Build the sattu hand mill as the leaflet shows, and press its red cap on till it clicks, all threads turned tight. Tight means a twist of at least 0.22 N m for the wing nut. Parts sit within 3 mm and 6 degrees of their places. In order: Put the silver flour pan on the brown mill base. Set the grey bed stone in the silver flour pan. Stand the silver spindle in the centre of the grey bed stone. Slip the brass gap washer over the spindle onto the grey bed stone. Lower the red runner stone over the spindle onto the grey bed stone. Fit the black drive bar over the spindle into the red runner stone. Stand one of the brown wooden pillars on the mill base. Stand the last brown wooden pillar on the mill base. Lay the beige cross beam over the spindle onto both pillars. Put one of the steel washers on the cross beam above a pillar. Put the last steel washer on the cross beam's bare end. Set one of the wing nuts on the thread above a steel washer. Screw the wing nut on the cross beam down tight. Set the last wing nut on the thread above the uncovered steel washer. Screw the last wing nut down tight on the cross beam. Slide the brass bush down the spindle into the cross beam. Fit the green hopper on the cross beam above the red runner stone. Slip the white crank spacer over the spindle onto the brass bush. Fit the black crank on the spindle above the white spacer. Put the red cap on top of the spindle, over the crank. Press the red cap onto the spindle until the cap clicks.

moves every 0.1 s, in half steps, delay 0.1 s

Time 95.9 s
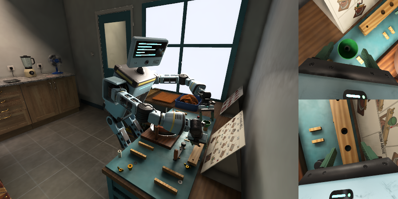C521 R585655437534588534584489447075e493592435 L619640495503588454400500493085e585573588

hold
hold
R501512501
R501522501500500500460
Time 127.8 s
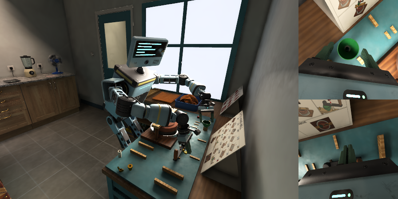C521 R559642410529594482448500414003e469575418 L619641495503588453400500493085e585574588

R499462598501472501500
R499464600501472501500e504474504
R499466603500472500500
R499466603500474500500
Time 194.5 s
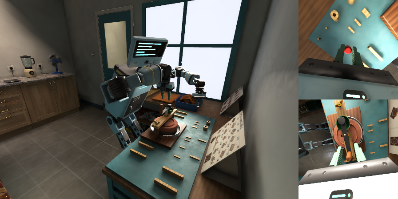C521 R530585474513597522585501447036e461549421 L614626541499597474400500504022e582560624

R505514407 L426444446500500500500
R505542412 L422454445
R505560424 L419462442e494460463
R505576438e477536486 L418466444
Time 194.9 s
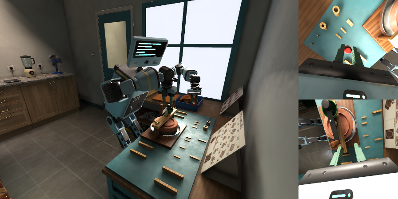C521 R531590454513597522585501447036e455555417 L597615530500597475400501504022e581553619

R504586453e483534489 L418468444
R503590469e483538489 L418468441
R501588482e489534492 L418468441
R500574489 L416468442
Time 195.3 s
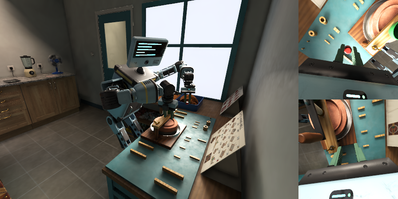C521 R532609445512597522585501447036e451563414 L579608517500597475400501504022e579544608

R501554496 L416468442
R500532500 L416468442
L416468442
R500502500 L418470441e467466431
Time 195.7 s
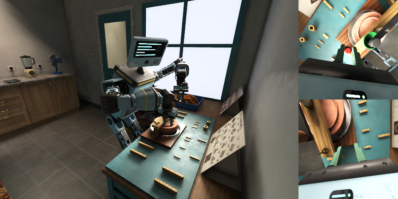C521 R532619444512597522585501447036e450568413 L560601504500597475400501504022e575537594

L416474439e470480428
L415482441e477498427
L416494442
L433510454
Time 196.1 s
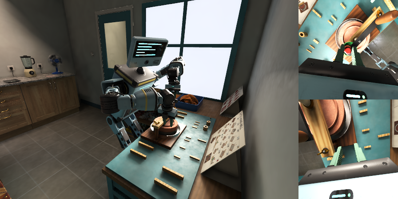C521 R532619444513597522585501447036e450568413 L542596491500597475400501504022e569533578

L459528470
L480530486
L493516496
L500504500
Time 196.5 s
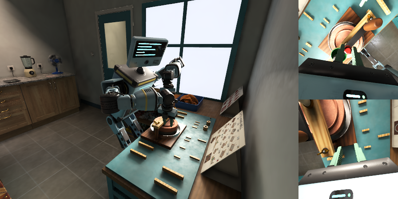C521 R532619444513597522585501447036e450568413 L533601485500597475400501504022e565533568

hold
hold
L501504501
L501510501
L501512501500498500500
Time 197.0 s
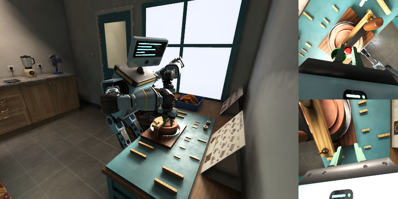C521 R532619444513597522585501447036e450568413 L533602485500597475400501504022e565533568

L500512500
hold
L500502500
hold
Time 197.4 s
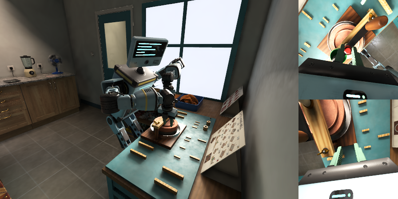C521 R532619444513597522585501447036e450568413 L534604485500597475400501503022e565534567

hold
L500506500
L500510500500502500500
L500508500
hold
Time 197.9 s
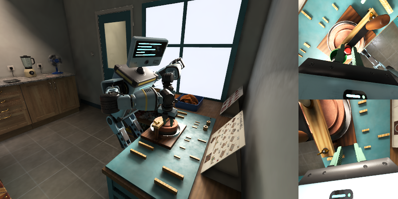C521 R532619444513597522585501447036e450568413 L534605485500597475400501504022e566535567

hold
L500502500501500499511
hold
hold
hold
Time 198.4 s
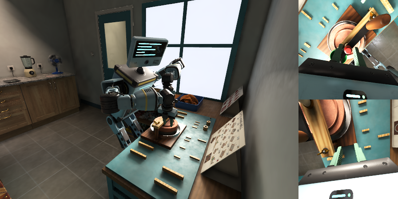C521 R532619444513597522585501447036e450568413 L534605485500597475400501504033e565535567

L499492499
L499478496
L500476497
L501488499
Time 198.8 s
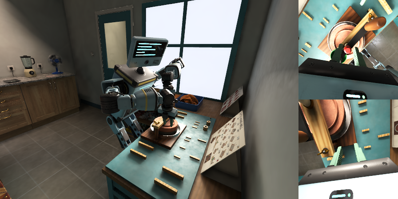C521 R532619444513597522585501447036e450568413 L533602484500597475400501504033e565534567

L501496499
hold
hold
L499500501500498500473
hold
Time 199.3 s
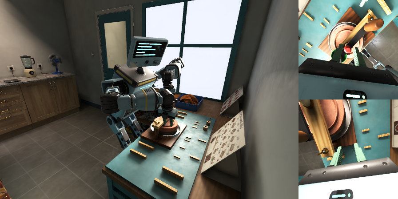C521 R532619444513597522585501447036e450568413 L534601484500597475400501504033e565534567

L500500500500500500500
hold
hold
hold
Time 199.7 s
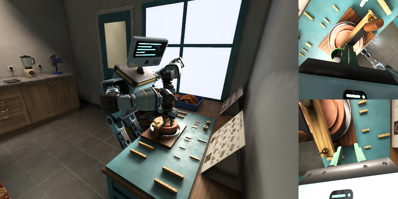C521 R532619444513597522585501447036e450568413 L533601484501597475400501503003e565534567

L500502500
L500512500
L500522500
L500524500
L500532500
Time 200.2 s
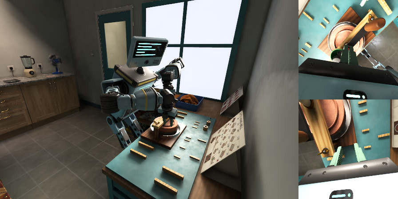C521 R532619444513597522585501447036e450568413 L533603484501597474400501503003e565534567

hold
hold
R487488487500500500504 L500510506e496494501
R467476476500500500512 L503486514503500500512
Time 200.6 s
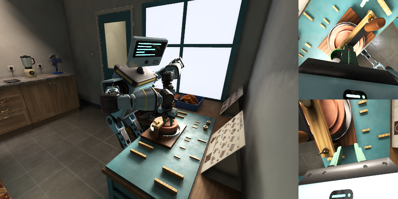C521 R531619444513597522585501447036e450568413 L533603484501597474400501503003e565534567

R440478463 L514462537
R421490458500500500509 L528444559500500500518e524490569
R411502454 L543462576
R409510449500500500503 L554488585500500500515
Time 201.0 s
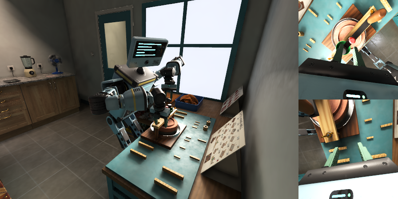C521 R517615435513597522585501447057e437569412 L538595494501597475400501503029e567531576

R412514452 L558502586e541528597
R418514458 L560510588501500501515e541544597
R436512468 L560516588
R459510479 L560520585
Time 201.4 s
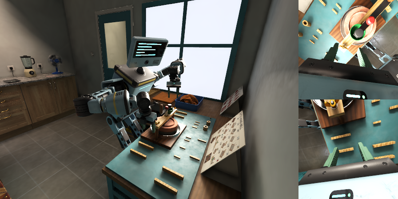C521 R499618425514597522585500447060e416573414 L551596513500597475400501503058e576537597

R480504489 L558520580501500499500
L554518576
L541514558
L527510538
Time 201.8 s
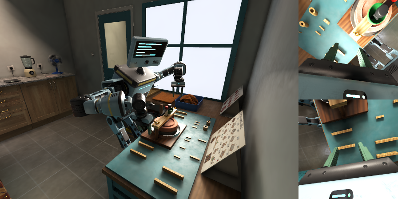C521 R495619423513597522585501447060e411575415 L563599531500597475400501503058e578546618

L513504518e496504521
Le496492507
hold
hold
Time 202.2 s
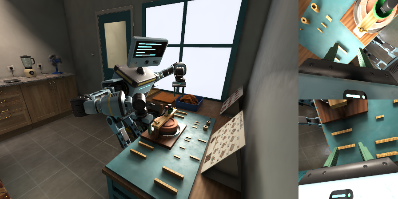C521 R495619423513597522585501447060e411574415 L565600534500597475400501503058e578548624

R500502500
hold
L500500500
hold
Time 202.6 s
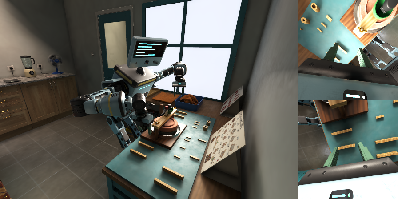C521 R495619423513597522585501447060e411574415 L565600534500597475400501503058e578548624

hold
hold
hold
hold
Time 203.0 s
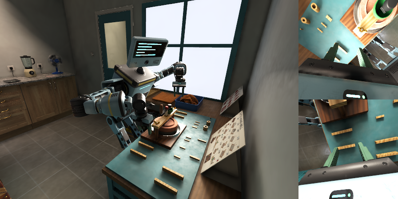C521 R495619423513597522585501447060e411574415 L565600534500597475400501503058e578548624

done
